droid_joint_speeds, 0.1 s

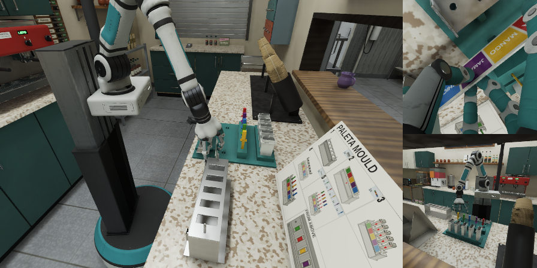R joints 35 27 126 50 20 -72, 488 -220 79, 35 8 -93, 93 -19 33, 1, tips 0 -4 141, 89 -29 145, 6 9 145, -5 9 145, -89 -29 145. Torso joints 792. Base. Camera 403 -874 561, 3 84 -54, 100 -4 0

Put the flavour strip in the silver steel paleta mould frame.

[0.00, -0.06, 0.01, -0.09, 0.03, 0.10, 1.00, 0.000, 0.000, 0.000, 0.000, 0.000, 0.000, 0.000, 0.000, 0.000, 0.000, 0.000, 0.000, 0.000, 0.000, 0.000, 0.000, 0.000, 0.000, 0.00]
